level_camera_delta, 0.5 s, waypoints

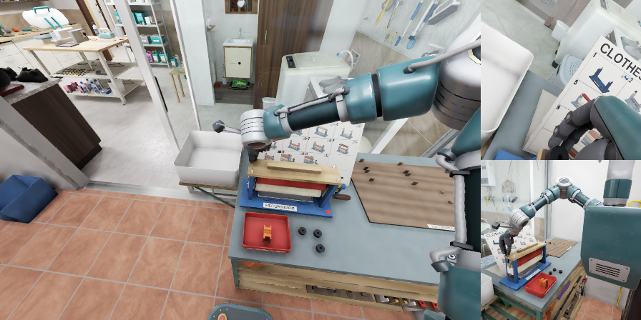R 46 423 423, -2 100 1, 28 0 96, 17, tips 16 30 124, 24 61 125, 6 64 125, -10 42 56, -22 42 51. Base. Camera 623, 0 72 69, 100 0 0

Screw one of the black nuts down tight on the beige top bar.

R503501500498625499485t498512497i499495498m500492497r500500500l501499500 B500500500
